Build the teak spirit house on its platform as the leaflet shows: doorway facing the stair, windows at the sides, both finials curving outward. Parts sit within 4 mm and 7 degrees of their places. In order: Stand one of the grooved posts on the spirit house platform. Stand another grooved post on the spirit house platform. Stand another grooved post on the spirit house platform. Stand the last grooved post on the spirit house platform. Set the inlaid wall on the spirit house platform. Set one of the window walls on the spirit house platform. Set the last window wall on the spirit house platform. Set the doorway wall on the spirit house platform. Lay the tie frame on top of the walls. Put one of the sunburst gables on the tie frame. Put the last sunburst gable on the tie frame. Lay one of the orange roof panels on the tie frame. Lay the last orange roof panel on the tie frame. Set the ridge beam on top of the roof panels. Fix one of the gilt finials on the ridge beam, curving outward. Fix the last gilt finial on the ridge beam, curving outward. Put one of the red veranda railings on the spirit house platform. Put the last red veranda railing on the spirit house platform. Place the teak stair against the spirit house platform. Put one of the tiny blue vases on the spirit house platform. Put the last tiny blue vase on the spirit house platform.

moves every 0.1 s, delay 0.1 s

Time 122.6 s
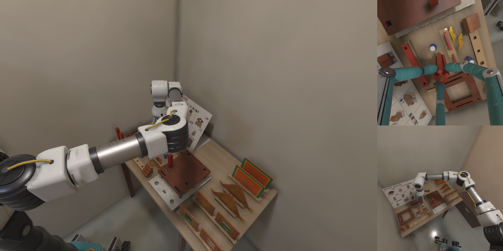C543 R480695441499600501403499526017t500488699i513508700m486509699e495605352

R566504489500531500500
R565507488500531500500
R564508488500531500500i484496495
R556510490500527499500
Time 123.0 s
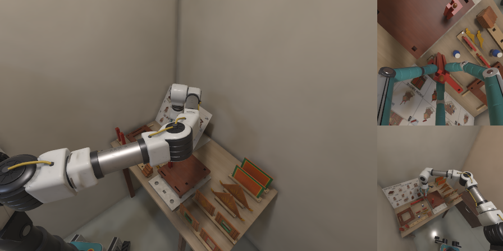C543 R505698436498600501422498562017t500488699i513508700m486509699e497607347

R542512492500521499500t500502499
R525511495500513499500
R512506497
hold
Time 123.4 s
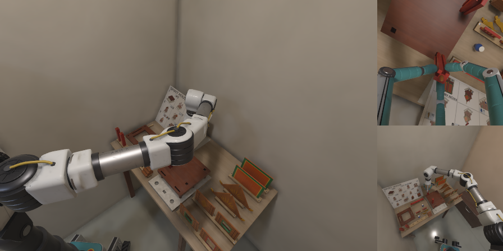C543 R516702434499600501435499576017t500488698i513508700m486509699e497609347

hold
hold
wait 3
R497497499
hold
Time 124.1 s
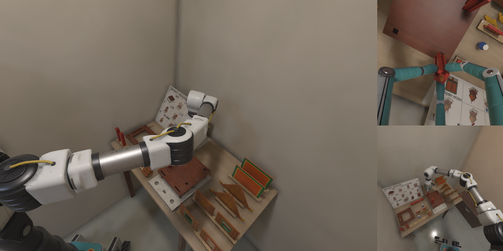C543 R517702434499600501435499576017t500488698i513508700m486509699e497609347

hold
hold
R498501498501498502500t500502500
R497504498502497502500
R498504497502497502500
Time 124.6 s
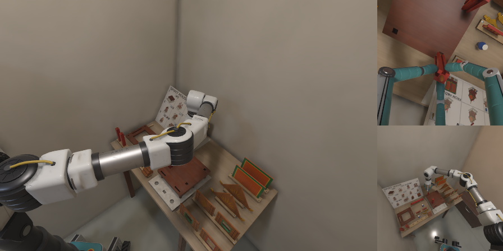C543 R516702434498600502434497575017t500487699i513508700m486509699e497609347

Ri484496494
hold
hold
hold
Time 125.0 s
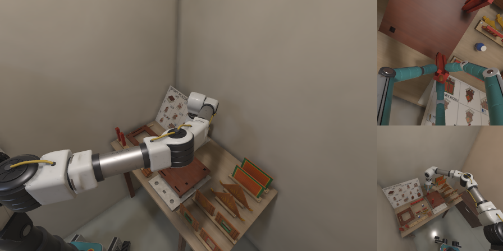C543 R516703434497600503433496574017t500487699i513508699m486509699e498610346

hold
hold
R499499498m515496495
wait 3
R498498499499500498500
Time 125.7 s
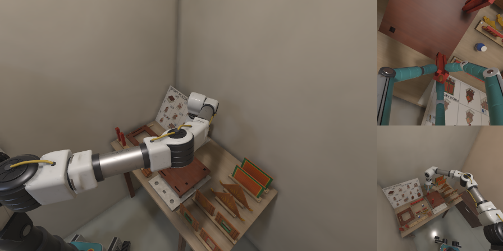C543 R516703434497600503433496574017t500487699i513508699m486509699e498610346

R497498499499499496500
R497497500
R498497499499500498500
hold
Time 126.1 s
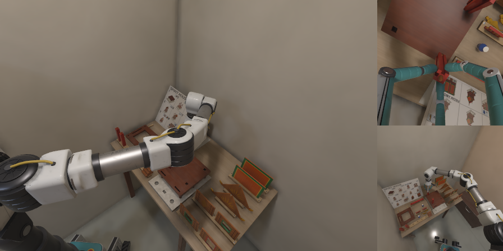C543 R516703434500600502432499574017t500487699i513508699m486509699e497609347

R498498499
hold
hold
Ri484497495
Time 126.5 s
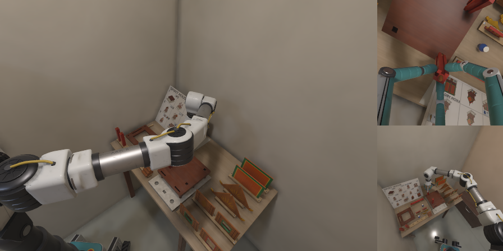C543 R516703434500600501433499574017t500487699i513508699m486509699e497609347

hold
R499501498
R498503498
R498505498
R498506499
R499506499
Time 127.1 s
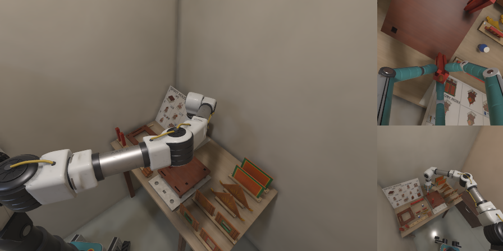C543 R516705434500600501432499574017t500487699i513508699m486509699e497610347

R499506499
R499505498
R498505498
hold
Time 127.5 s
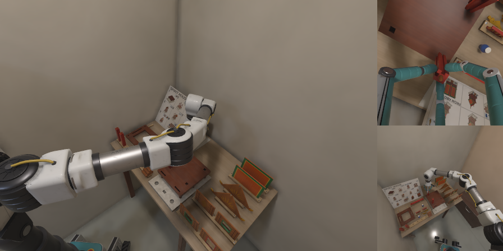C543 R516707434500600501433499574017t500487699i513508699m486509699e497611348

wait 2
Rt500501499i488497496m512497496
Rt500501500i496499499m504499499
R499500498t500499500i501500500m499500500
Rt500499500i501501500m499501500
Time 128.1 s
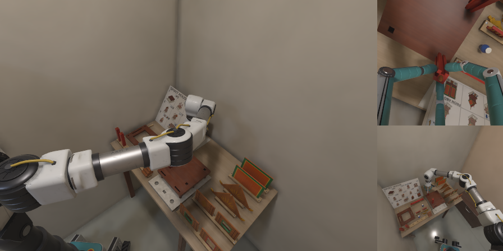C543 R516708434500600501433499574019t500487699i514508699m485508699e497611348

Rt500498500i501501500m499501500
Rt500497500i502502500m498502500
Rt500493500i505503500m495503500
Rt500491500i506504500m494504500
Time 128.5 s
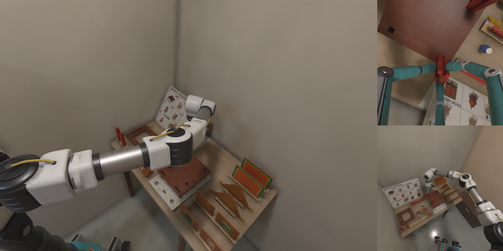C543 R516708434500600501432499574026t500483699i517510699m482510699e497611348

Ri504502500m497502500
hold
R499497499
R498489499
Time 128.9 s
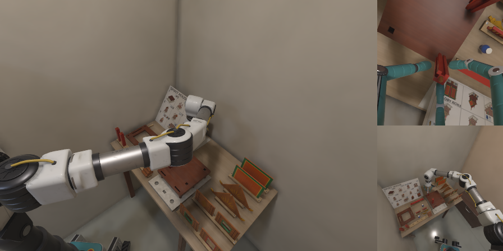C543 R516708434500600501432499574036t500476699i521512700m478513699e497611348

R498479498
R498473498
R499474498
R498482498
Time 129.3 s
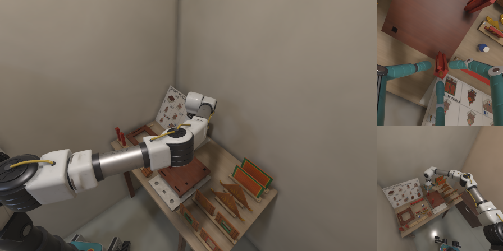C543 R516701434500600501433499574036t500476699i521512700m479512699e497609346

R498490499
hold
hold
hold
R489490500500495499500t500497500i503502500m498501500
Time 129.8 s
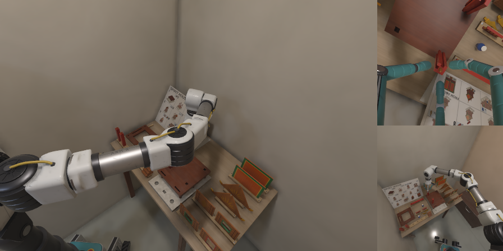C543 R516699434500600501432499574036t500476699i521512700m479512699e498608346

R478483503500491499500
R459480507500484500500
R445483511500478500500
R435488513500474500500
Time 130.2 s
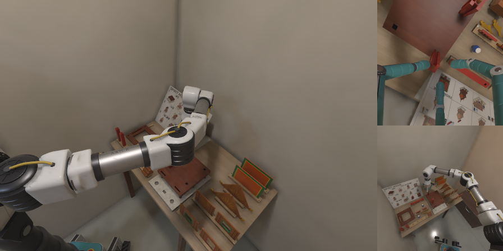C543 R506694436501600501422500563042t500473699i524514700m477513699e497607347

R431493514499472500500
R430497514499471500500
R430500514499471500500
R430502514500472500500
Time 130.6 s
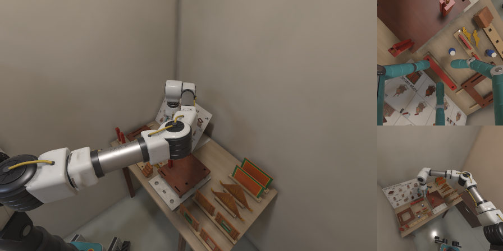C543 R486693442501600501407500538042t500473699i524514700m477513699e494606354

R430505514500472500500
R430507513500472500500
R431509514500472500500
R432512514500472500500
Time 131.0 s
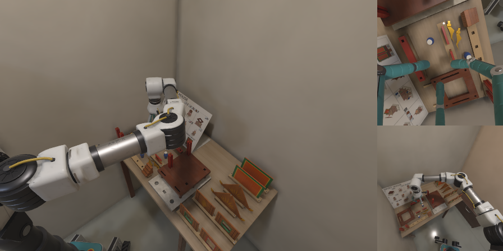C543 R463695447501600500400501506042t500473699i524514700m477513699e488607365

R432514514500472500500e471496537
R432516513500472500500e468496537
R433517513500473500500e466500535
R434520512500473501500e464510535
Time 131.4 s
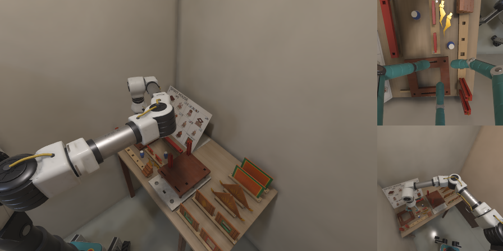C543 R438701454501600500405501470042t500473699i524514700m477513699e478607377

R435521513500473501500
R435522513500473501500
R437524512500475500500
R450523509501480500500
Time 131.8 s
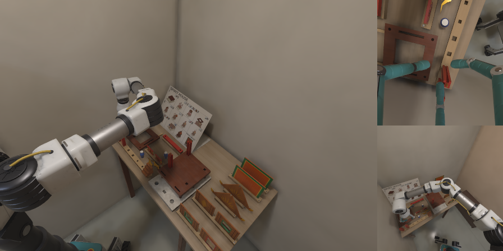C543 R420708459500600500416500445042t500473699i524514700m477513699e465611389

R466522506501487500500
R483514502501493500500
R493507500
hold
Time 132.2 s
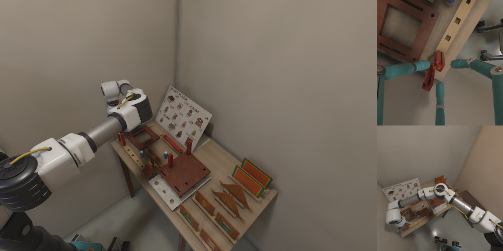C543 R409715462500600500426500433042t500473699i524514700m477513699e458615393

hold
R499499499
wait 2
R499505499
R500513499
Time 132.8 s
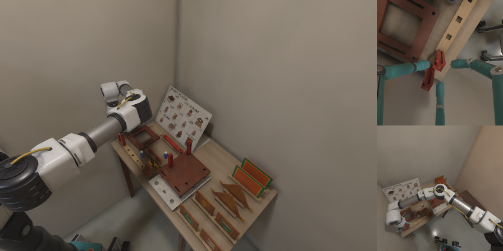C543 R409716462500600500426500433042t500473699i524514700m477513699e458615393

R500519499
R500522499
R499520499
R499518498
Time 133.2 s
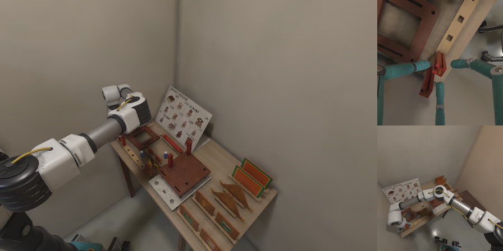C543 R409723462500600500426500433042t500473699i524514700m477513699e457619393

R499511499
hold
hold
hold
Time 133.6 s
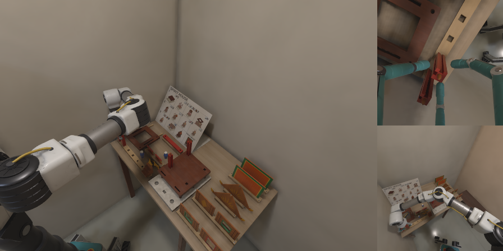C543 R409726462500600500426500433042t500473699i524514700m477513699e456620393

hold
Rt500504500i496497500m504498500
hold
Ri496497500m504498500
Rt500504500i495498500m504497500
Ri495498500m504497500
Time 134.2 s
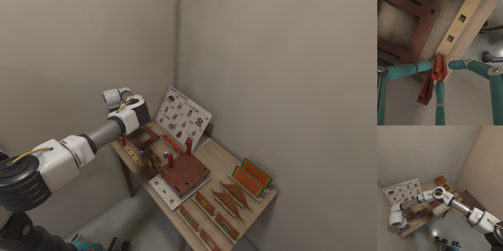C543 R409726462500600500426500433031t500478699i519511700m481511699e456620393

Rt500504500i495498500m504497500
Rt500504500i496497500m504498500
Ri496497500m504498500
Rt500504501i499500500m500501500
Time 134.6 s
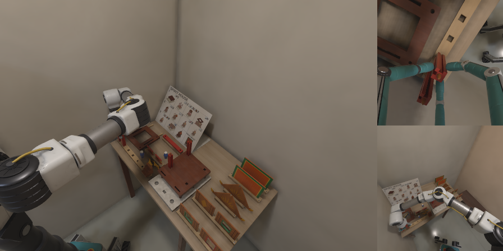C543 R409726462500600500426500433023t500482699i515508700m484508700e456620393

Rt500499500i498499499m502500499
Rt500503499i493496498m507497498
Rt500507497i487492495m513492495
R499495499t500509497i486493495m514492495
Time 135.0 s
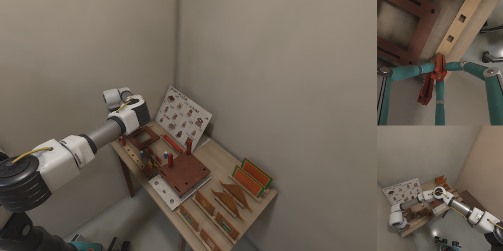C543 R409726462500600500426500433019t500484699i514507700m486507699e456620393

R499488499m513494495
R499480499m513495496
R500475499
R506470496
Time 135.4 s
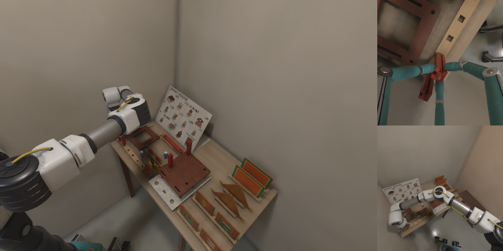C543 R409720462500600500426501433019t500484698i514507699m486507699e457618393

R515464489
R525460482
R534459476e538476475
R540461473e540477471
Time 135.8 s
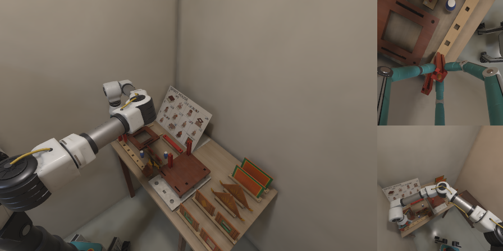C543 R416709457500600501426501433019t500485698i514507699m486507699e466611387

R542464471
R538469473
R530475478
R520482485
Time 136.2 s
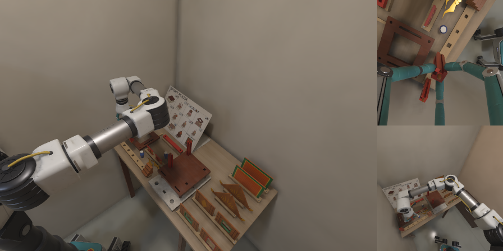C543 R429699448500600501426501433019t500485698i514507699m486507699e478605377

hold
hold
hold
Ri486495495m514495495
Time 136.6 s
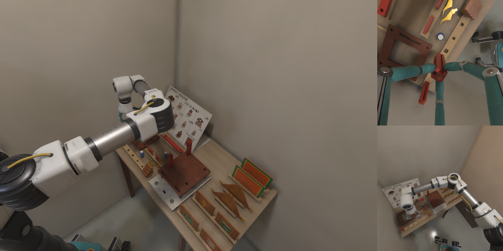C543 R432697446500600500426500433019t500485698i514507699m486507699e480604374

hold
B501499499
B505493489
B513482472
B521470456
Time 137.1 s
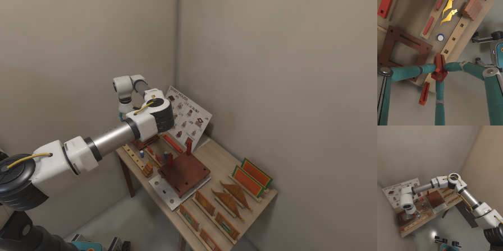C543 R435696446501600500424501435019t500485698i514507699m486508699e486604372

B526462445
B527460443
B524465449
B517475462
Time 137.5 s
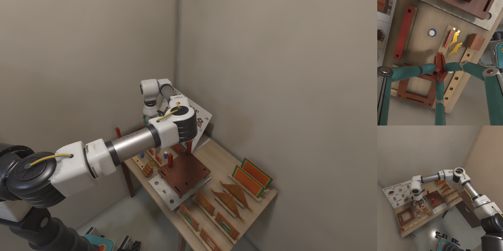C543 R475697441500600500415500448019t500485698i514507699m486508699e512604359

B509489480
B509498494
Rt500506498m515496495 B520499499
B535495498
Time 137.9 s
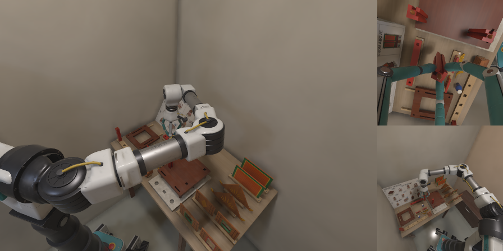C543 R487696439500600501412500452019t500485698i514507699m486508699e517604361

B543491497
B541489497
B530491497
B514496499
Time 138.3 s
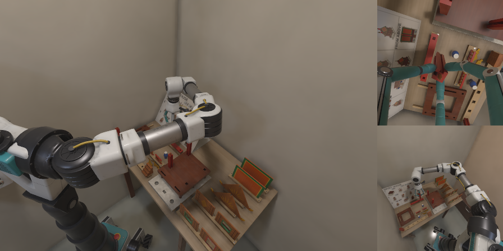C543 R495697455501600500412500453019t500485698i514507699m486508699e526604373

hold
hold
hold
hold
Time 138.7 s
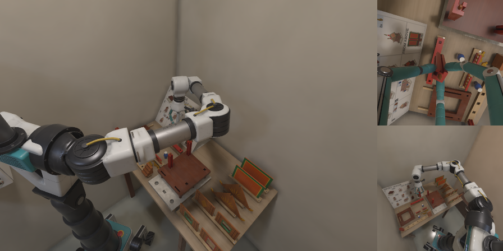C543 R497696455500600500412501453019t500485698i514507699m486508699e526604375

hold
hold
Rt500505499i485495495m514495495
hold
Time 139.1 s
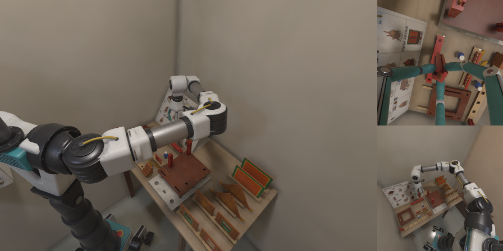C543 R496697456500600500412500453019t500485698i514507699m486508699e526604374

hold
hold
R506491497500491500500
R515484496500480500500
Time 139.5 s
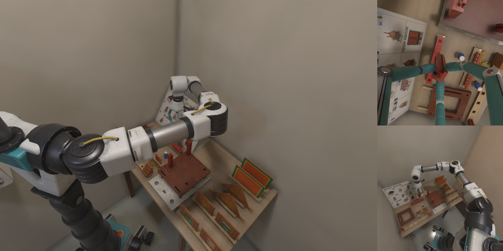C543 R497697456500600500412500453019t500485698i514508699m486508699e526604374

R527482494500465500500
R537487492500453500500
R543494490500445499500
R545498489500442499500
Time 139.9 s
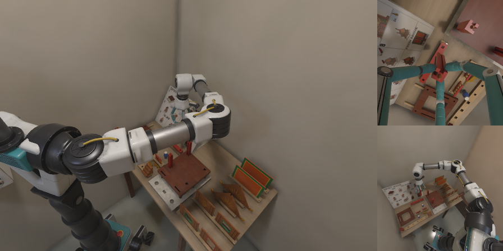C543 R506692454500600500438500422019t500485698i514508699m486508699e529604368

R544501488500441499500e509504479
R542501487500440499500e508501480
R539502484500440499500
R536502480500440499500
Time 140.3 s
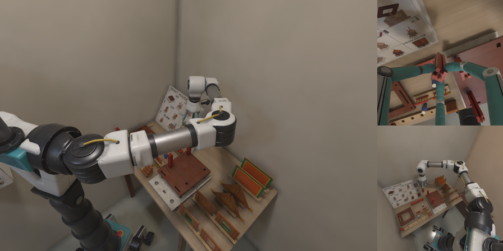C543 R521693449500600500501500400019t500485698i514508699m486508699e532604361

R532503476500440499500
R529503472500441499500
R524502468500440500500
R520502465500440500500
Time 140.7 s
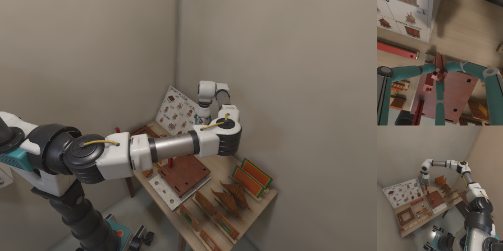C543 R532694441501600501564500423019t500485698i514508699m486508699e535606351

R515502461500440499500
R512503458500441499500t500504499i484496495e508502460
R508503454499441499500e507502458
R507503453499441499500e504502456
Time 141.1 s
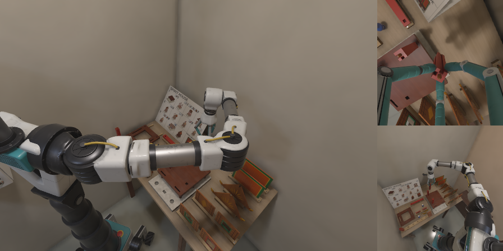C543 R537695428501600501598499481019t500485699i514508699m486508699e537607338

R506504452499441499500e502504455
R506505454499443500500e501504457
R504508463499454500500
R502510473499467500500
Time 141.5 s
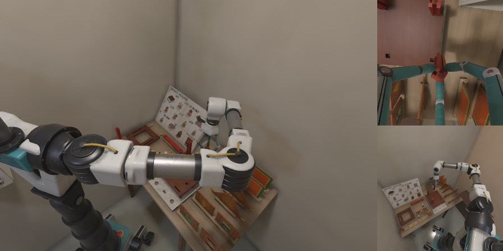C543 R539697413501600501589499546019t500485699i514508699m486508699e537608323

R501508485499481500500
hold
hold
R498499499
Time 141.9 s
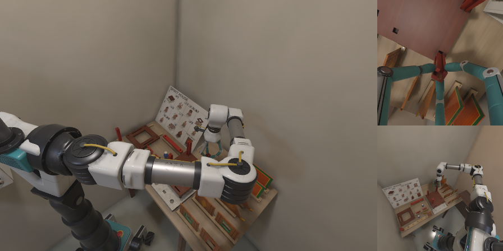C543 R540700408501600501576499565019t500485699i514508699m486508699e536608320

hold
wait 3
R499498500
hold
hold
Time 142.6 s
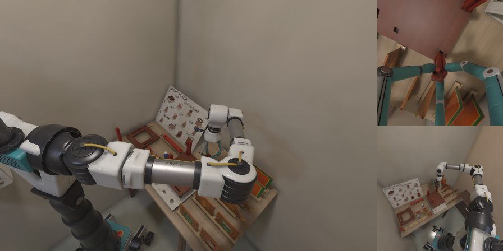C543 R540700408500600500576499565019t500485699i514508699m486508699e536608320

hold
hold
R498504502500498500500
R498509503500496501500i485494494m515496495
R498509503
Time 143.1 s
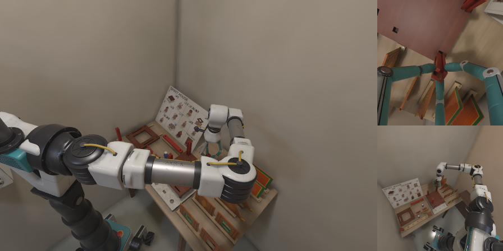C543 R540701409500600500575500566019t500485699i514508699m486508699e537608321

hold
hold
hold
hold
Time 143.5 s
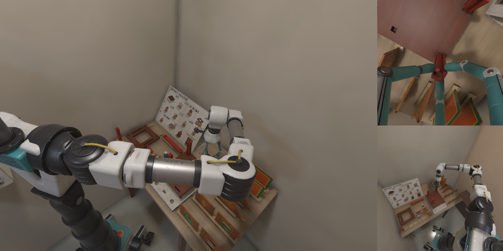C543 R540703409499600500574500567019t500485699i514507699m486508699e537609322

hold
R498501499499501500500
R498502499
R498504499499501500500
R499504500
R499505499
